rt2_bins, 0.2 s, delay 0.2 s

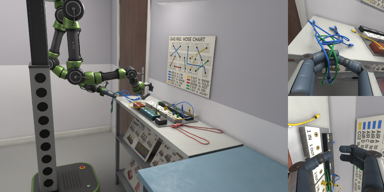R 593 -230 972, 90 18 -39, 39 5 92, 16, tips 0 -17 129, 12 16 130, -12 16 131. L 427 39 890, 90 -17 -40, -10 -98 19, 0, tips 0 4 129, 12 -2 131, -12 -3 130. Base. Camera -108 -1627 1334, 41 88 -24, 91 -41 3

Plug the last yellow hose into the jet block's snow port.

0 136 140 125 100 128 156 222 128 128 128 128 128 128 128 128 128 128 128 128 128 128 128 255 128 128 128 128 128 128 128 128 128 128 128 128
